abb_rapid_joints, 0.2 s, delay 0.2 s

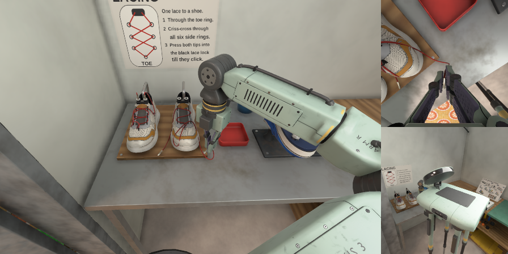R joints 91 105 -74 117 110 -97 -96, 580 -198 106, 0 0 -100, -81 -59 1, 5. Torso joints 599. Base. Head -17 41. Camera 236 -25 516, 72 -22 -66, -29 -96 0
MoveAbsJ [90.7,104.9,-74.3,117.3,110.5,-96.8,-96.2], vmax, fine, tool0;
g_MoveTo 4.6;
Set_torso [598.7];
Set_base [0.0,0.0,0.0];
Set_head [-17.1,41.3];

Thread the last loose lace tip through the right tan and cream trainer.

MoveAbsJ [77.1,112.3,-76.4,106.0,105.7,-95.6,-60.0], vmax, fine, tool0;
g_MoveTo 0.0;
Set_base [-0.1,0.0,0.0];
